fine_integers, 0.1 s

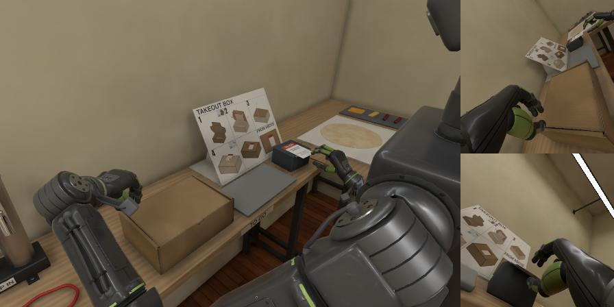R 404 -411 880, 96 -13 -26, 25 -4 97, 28, tips 15 25 125, 24 68 125, 6 69 125, -10 40 66, -21 39 60. L 547 279 977, 24 -26 -94, -46 82 -34, 13, tips 15 -33 125, 23 -60 125, 6 -61 125, -10 -40 66, -21 -39 60. Base. Camera 23 506 1412, 59 -65 -49, -73 -68 2
40400,-41117,87994,14753,12780,9918,2802,1532,2549,12478,2362,6847,12509,620,6855,12533,-976,4021,6594,-2118,3902,5963,54699,27918,97703,-7693,28385,-4730,1287,1497,-3276,12466,2339,-6041,12529,603,-6085,12498,-1025,-4007,6602,-2118,-3924,5958,0,0,0

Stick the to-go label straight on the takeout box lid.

42185,-41543,87681,14757,12775,9915,1781,1524,3149,12473,2362,6499,12505,621,6425,12527,-982,4019,6574,-2099,3935,5933,54725,27919,97698,-7693,28386,-4727,321,1495,-3794,12461,2339,-5541,12529,603,-5736,12489,-1032,-4012,6665,-2120,-3923,6037,2,5,0
